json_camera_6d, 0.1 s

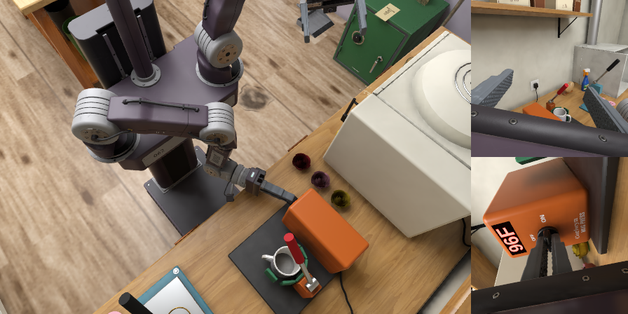R 170 129 984, 90 40 -19, 2 41 91, 9. L 224 -283 710, -3 93 -36, -97 6 22, 110. Camera 1029, 1 -43 -90
{"right": {"position": [0.170, 0.129, 0.984], "rotation": [-0.442, 0.820, -0.363, 0.015, 0.412, 0.911], "gripper": 0.009}, "left": {"position": [0.224, -0.283, 0.710], "rotation": [-0.226, -0.360, -0.905, -0.974, 0.056, 0.221], "gripper": 0.110}}

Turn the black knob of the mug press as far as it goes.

{"right": {"position": [0.171, 0.127, 0.984], "rotation": [-0.441, 0.832, -0.336, 0.049, 0.396, 0.917], "gripper": 0.041}, "left": {"position": [0.224, -0.283, 0.710], "rotation": [-0.227, -0.360, -0.905, -0.973, 0.056, 0.222], "gripper": 0.110}}
